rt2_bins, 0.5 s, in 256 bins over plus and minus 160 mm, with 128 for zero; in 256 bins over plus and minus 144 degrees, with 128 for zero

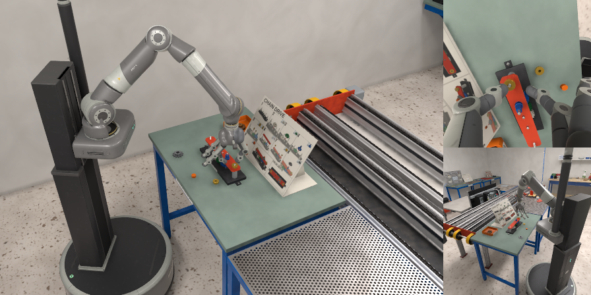R 613 40 125, 1 0 -100, -98 -19 -1, 35, tips 0 -30 176, 30 120 161, 0 28 178, -30 120 161. Base. Camera 704 -1501 1352, -7 80 -60, 100 9 0

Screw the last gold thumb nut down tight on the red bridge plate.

0 104 117 120 128 128 178 197 128 128 128 128 127 129 128 128 128 128 129 128 128 128 128
